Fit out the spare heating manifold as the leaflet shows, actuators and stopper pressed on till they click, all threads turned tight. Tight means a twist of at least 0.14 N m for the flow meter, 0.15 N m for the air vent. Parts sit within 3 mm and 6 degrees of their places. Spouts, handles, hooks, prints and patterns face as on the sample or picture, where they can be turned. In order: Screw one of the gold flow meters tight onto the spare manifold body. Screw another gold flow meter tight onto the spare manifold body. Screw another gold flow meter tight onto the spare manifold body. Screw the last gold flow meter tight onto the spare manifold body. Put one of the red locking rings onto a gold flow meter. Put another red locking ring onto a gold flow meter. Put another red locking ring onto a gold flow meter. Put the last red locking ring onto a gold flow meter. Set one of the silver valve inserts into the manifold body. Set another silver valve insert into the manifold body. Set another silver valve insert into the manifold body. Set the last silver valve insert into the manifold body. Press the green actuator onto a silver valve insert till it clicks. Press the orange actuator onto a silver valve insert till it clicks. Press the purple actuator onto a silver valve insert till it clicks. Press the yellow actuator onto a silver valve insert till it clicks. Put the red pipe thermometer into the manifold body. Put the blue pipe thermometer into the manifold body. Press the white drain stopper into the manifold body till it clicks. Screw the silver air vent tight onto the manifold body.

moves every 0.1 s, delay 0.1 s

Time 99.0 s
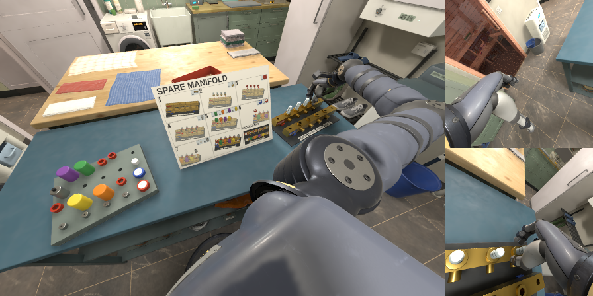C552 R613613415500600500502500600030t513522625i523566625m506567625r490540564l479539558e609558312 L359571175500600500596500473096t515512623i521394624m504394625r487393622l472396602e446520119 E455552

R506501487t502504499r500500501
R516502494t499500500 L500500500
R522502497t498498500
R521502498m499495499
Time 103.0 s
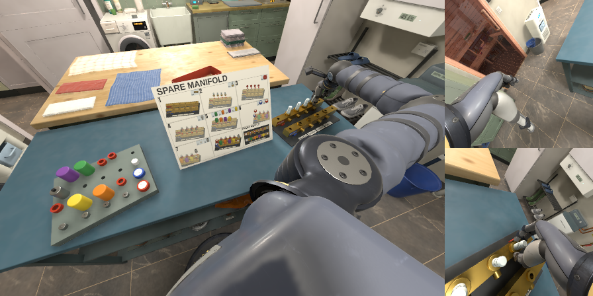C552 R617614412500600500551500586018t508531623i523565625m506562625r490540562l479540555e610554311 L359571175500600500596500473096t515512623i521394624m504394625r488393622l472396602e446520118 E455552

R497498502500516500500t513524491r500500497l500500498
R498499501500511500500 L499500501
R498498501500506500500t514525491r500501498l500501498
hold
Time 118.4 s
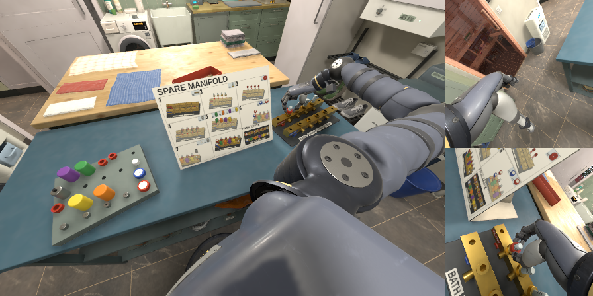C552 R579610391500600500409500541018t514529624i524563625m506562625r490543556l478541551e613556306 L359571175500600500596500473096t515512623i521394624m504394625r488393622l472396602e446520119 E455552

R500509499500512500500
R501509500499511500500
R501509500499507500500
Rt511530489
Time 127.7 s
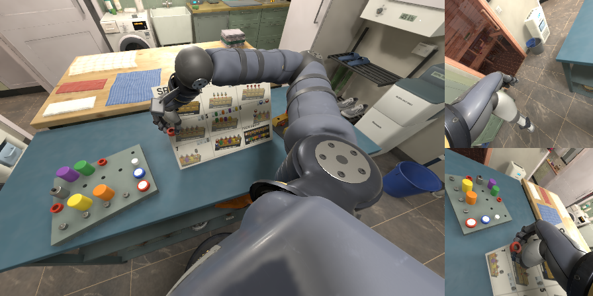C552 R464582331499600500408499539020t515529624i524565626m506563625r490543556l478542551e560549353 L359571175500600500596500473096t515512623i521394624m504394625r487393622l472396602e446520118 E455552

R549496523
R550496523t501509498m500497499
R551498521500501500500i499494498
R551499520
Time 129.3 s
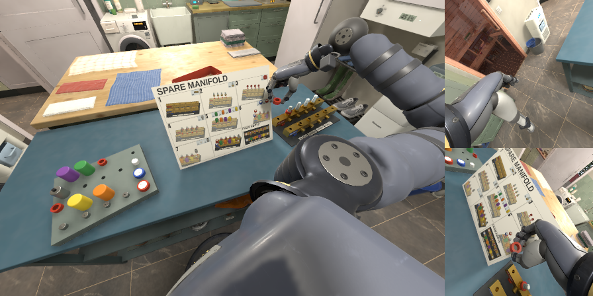C552 R552579367499600500413500549020t515529624i524564625m506563625r490543556l478542551e616554294 L359571175500600500596500473096t515512623i521394624m504394625r488393622l472396602e446520119 E455552

R543513531500504500500t501508498e498503507
R541516532501504500500t501510497m500497499e497506510
R539518533501503499500t501513497i499492498m500496499
R536518532500503499500t502514497m500495499
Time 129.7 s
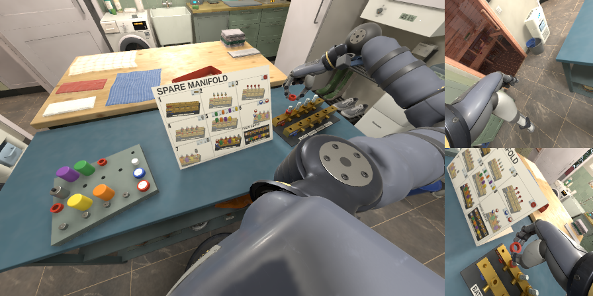C552 R571585380499600500416499554020t515528624i524564625m506563625r490543556l478542551e616555296 L359571175500600500596500473096t515512623i521394624m504394625r487393622l472396602e446520119 E455552

R533518530500503499500t502514496i499491498m500494498
R528517526501503499500m500495498
R523517522501503500500t502511497i499493498m500496498
R517516516t502509498i499494498m500497499
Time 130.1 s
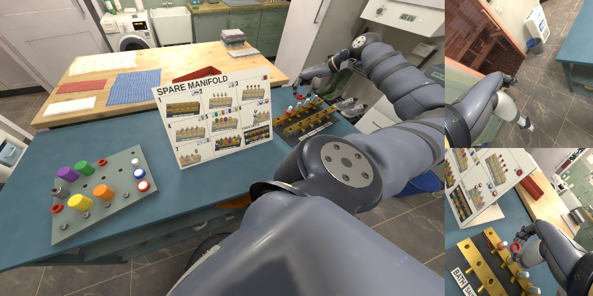C552 R586593392500600500418500558019t515529624i524564626m506563625r490543556l478542551e613556304 L359571175500600500596500473096t515512623i521394624m504394625r488393622l472396602e446520118 E455552

R511514511t502508498
R506512505t502507498
R502509502m500497499
R500506500t501508498
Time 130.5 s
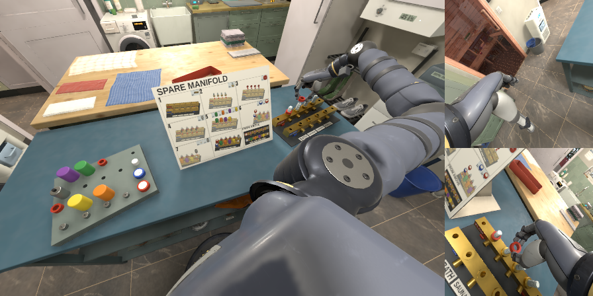C552 R591599398499600500419499559020t515529624i524564625m506563625r490543556l478542551e612556308 L359571175500600500596500473096t515512623i521394624m504394625r488393622l472396602e446520118 E455552

R499503500t501510498
Rt501511497i499493498
Rm500496498
hold
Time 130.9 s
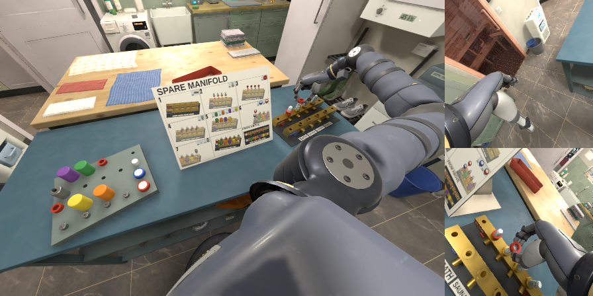C552 R591601398500600500419500559020t515529624i524564625m506563625r490543556l478542551e612557308 L359571175500600500596500473096t515512623i521394624m504394625r487393622l472396602e446520118 E455552

Ri498493498m500497499
hold
R500501500
R500502500t502507498i499494498m500498499
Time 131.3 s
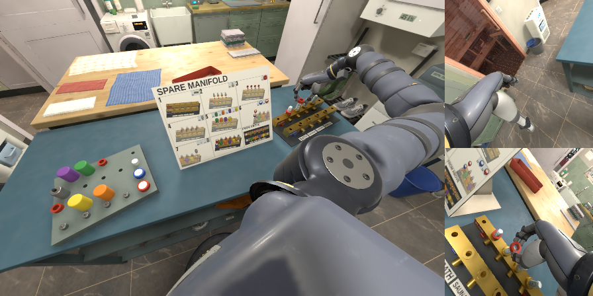C552 R591601398500600500419500559020t515529624i524564625m506563625r490543556l478542551e612557308 L359571175500600500596500473096t515512623i521394624m504394625r488393622l472396602e446520118 E455552

R500504500
R500505500t502510498m499497499
R501506500t502516496i499491498m499494498r500500501l500500501
R501507500t502518495i498490497
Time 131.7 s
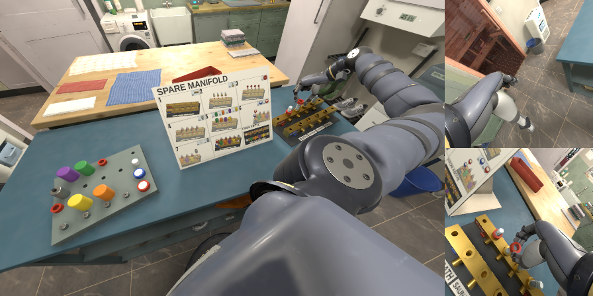C552 R591603398500600500419500559020t515528624i524564625m506563625r490543556l478542551e612557308 L359571175500600500596500473096t515512623i521394624m504394625r487393622l472396602e446520118 E455552

R500507500t502518495i498488497m500493498
R500507500t502519494i498487496m500492497r500500499l501500500
R500505500t503522493i498486496m500491497l501500499
Rt503524491i498485495m500490496
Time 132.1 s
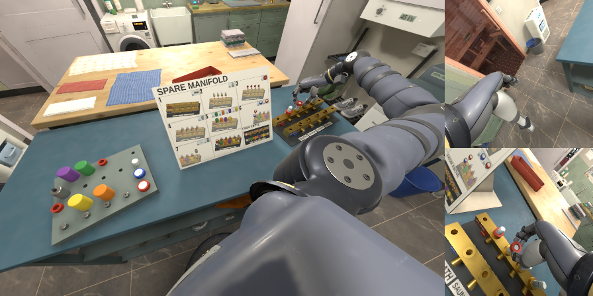C552 R592605398500600500419499559019t515529624i524564626m506562625r490543557l478542552e612557308 L359571175500600500596500473096t515512623i521394624m504394625r487393622l472396602e446520119 E455552

Rt504525491
Ri498485495
R500502500500501500500t504527490i497484494m500489495
R499506499500505500500t504529489i497483494m500488495
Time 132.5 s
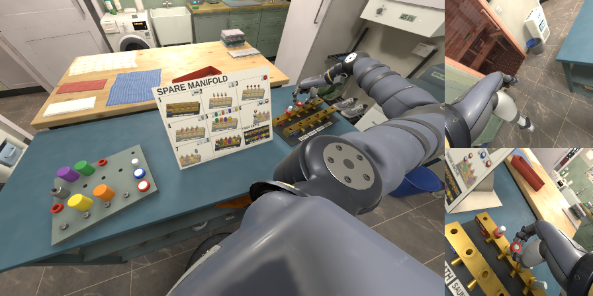C552 R592606398500600500419499559018t515530624i525564626m506562625r490543556l478542551e612557308 L359571175500600500596500473096t515512623i521394624m504394625r487393622l472396602e446520118 E455552

R499510499500509500500
R500512499500511500500t505529488
R500512499500512500500
R500513499499512500500
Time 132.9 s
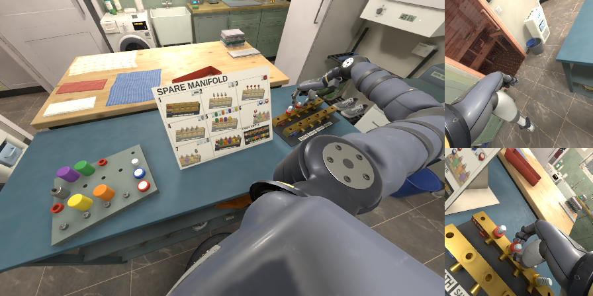C552 R591609398500600501426499568018t513530624i525563625m507562625r490543556l478542551e613558305 L359571175500600500596500473096t515512623i521394624m504394625r488393622l472396602e446520119 E455552

R500513499499512500500
R500509499500512500500t507529489m499487494
R500508499500511499500e503499492
R500508500499507500500
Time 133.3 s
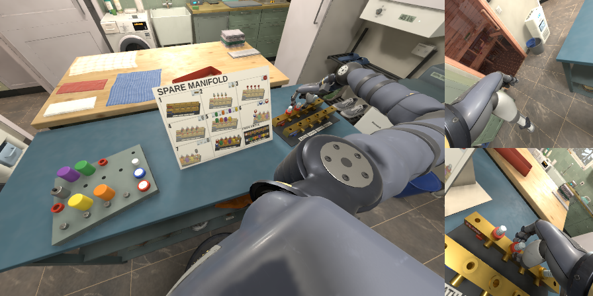C552 R591612398499600501440499580018t512530624i525563625m507562625r490543556l478542551e614557303 L359571175500600500596500473096t515512623i521394624m504394625r487393622l472396602e446520119 E455552

R501508500t511530488
hold
hold
R501504500t509523492i497489496m499490496
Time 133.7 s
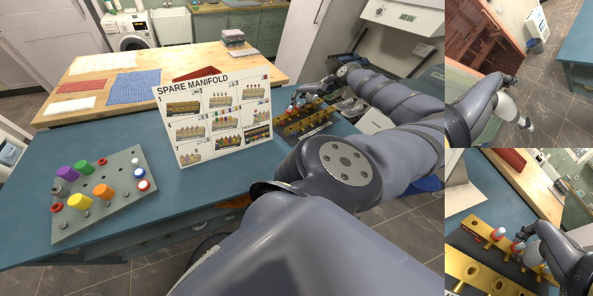C552 R591611398499600501444498583018t511530624i525562625m506562624r490543556l478542551e615556302 L359571175500600500596500473096t515512623i521394624m504394625r488393622l472396602e446520119 E455552

R501501500t503508498i499496499m500497499
R501499500t499499500i501500500m500501500
R500496499t499498500i500501500m500502500
R500491499t499497500i500502500m500503500
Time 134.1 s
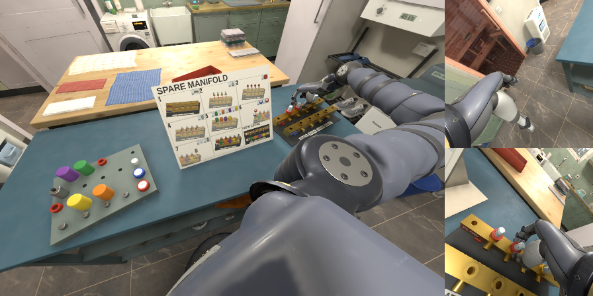C552 R591611398499600500444499583020t512528624i525564625m506563625r490543556l478542551e614556301 L359570175500600500596500473096t515512623i521394624m504394625r488393622l472396602e446520118 E455552

R499484499t500496500i500504500m500503500
R497475497t502492500i500509500m500508500r500498504l500499504
R492468493500498499500t503494500i499508500r500499504l500499503
R482464484500496499500m500505500r500498507l500498505
